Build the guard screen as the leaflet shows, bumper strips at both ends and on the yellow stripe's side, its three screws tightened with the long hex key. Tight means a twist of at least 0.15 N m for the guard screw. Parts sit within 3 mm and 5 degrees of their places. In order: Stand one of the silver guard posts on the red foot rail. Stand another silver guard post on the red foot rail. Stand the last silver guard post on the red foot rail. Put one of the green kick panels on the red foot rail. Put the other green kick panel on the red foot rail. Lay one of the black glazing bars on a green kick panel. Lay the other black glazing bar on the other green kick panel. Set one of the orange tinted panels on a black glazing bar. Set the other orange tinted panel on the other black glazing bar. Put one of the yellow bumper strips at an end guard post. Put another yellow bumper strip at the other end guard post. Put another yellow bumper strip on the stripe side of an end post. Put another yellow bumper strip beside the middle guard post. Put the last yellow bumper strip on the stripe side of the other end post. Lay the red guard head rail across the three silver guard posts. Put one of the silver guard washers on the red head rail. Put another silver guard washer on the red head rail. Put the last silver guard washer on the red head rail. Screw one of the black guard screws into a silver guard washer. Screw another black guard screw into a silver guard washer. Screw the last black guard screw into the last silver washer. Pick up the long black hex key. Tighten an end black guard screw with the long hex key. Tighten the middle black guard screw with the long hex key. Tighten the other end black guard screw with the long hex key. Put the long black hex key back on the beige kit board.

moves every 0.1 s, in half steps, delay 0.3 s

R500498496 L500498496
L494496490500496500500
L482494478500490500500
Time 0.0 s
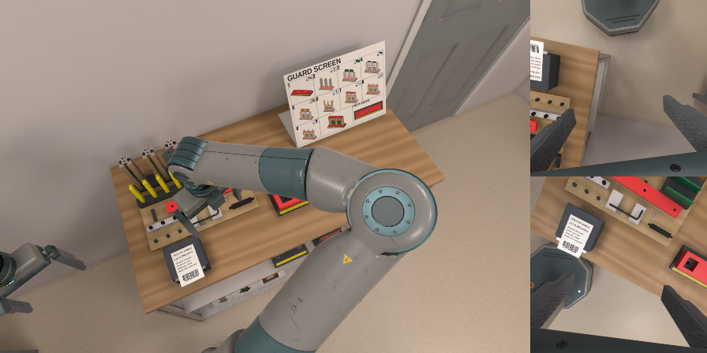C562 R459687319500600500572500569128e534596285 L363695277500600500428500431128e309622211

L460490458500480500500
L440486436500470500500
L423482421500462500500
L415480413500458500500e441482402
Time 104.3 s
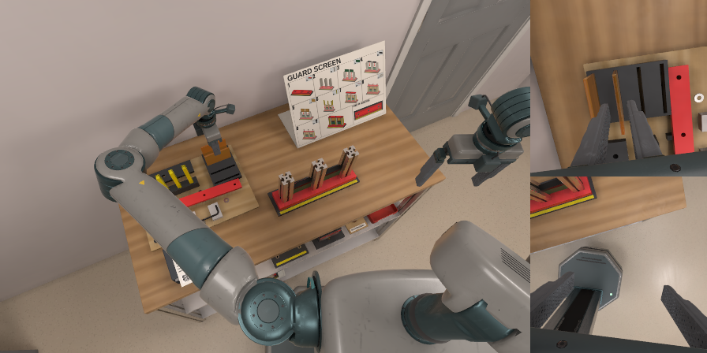C562 R603679336500600500600500499128e686630332 L442746405500600500541500409026e411652329

L502528498
L502518498500500500500
hold
hold
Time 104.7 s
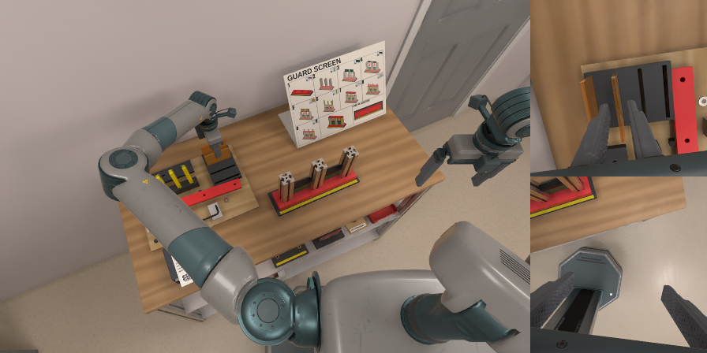C562 R603679336500600500600500499128e686630332 L443751405500600500541500409026e412654331

hold
L500498498500500500474
hold
hold
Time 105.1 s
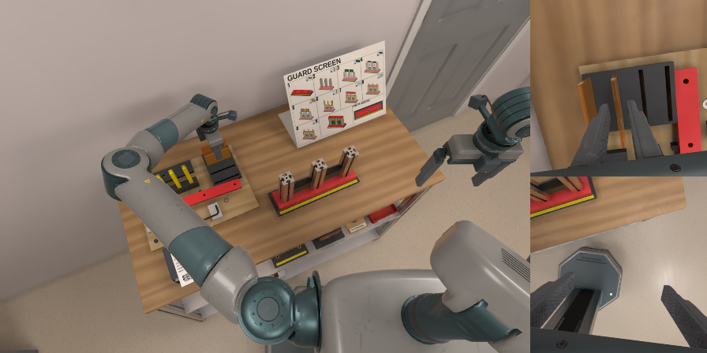C562 R603679336500600500600500499128e686630332 L443754405500600500541500409026e412655331

hold
L502488496
L502474496
L506446496
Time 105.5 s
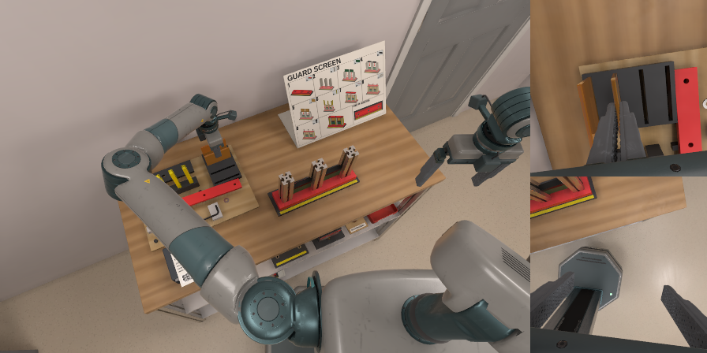C562 R603679336500600500600500499128e686630332 L442754405500600500541500409005e412655331

L514418492
L534400484
L556400472
L580414463e508452502
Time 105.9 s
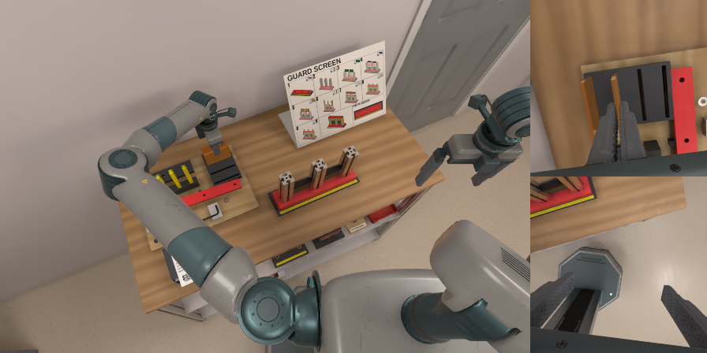C562 R603679336500600500600500499128e686630332 L443748405500600500541500409005e412654330

L596430457
L604442453
L608448449
L608448449
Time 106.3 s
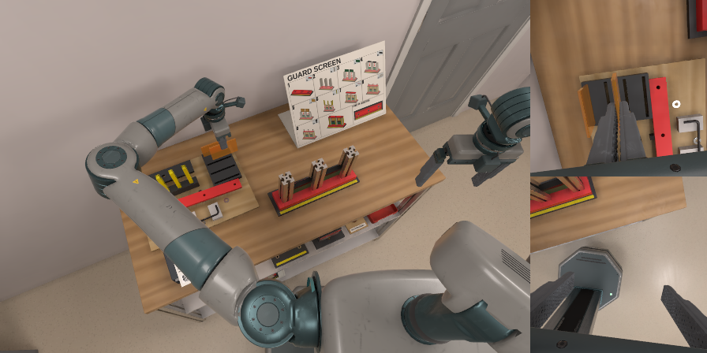C562 R603679336500600500600500499128e686630332 L453731400500600501541501409005e410646328

L608448449
L608448449e538460530
L608450449
L608448449
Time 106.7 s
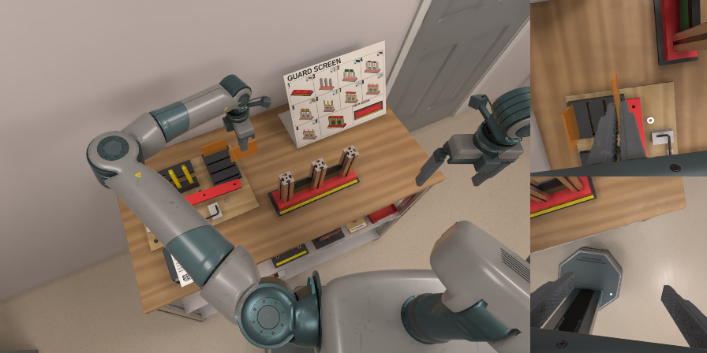C562 R603679336500600500600500499128e686630332 L472722392500600501541501409005e414639330

L608448449
L608448449
L608450449
L604458451e568460538
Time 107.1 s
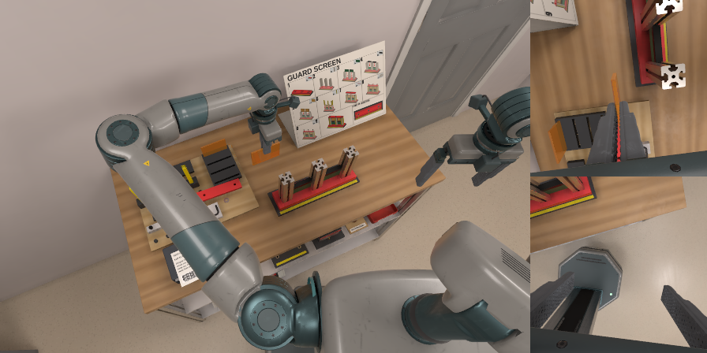C562 R604679336500600500600500499128e686630332 L492713383500600500541501409005e421632336

L600476453e574466540
L580498461
L548520476
L518526488
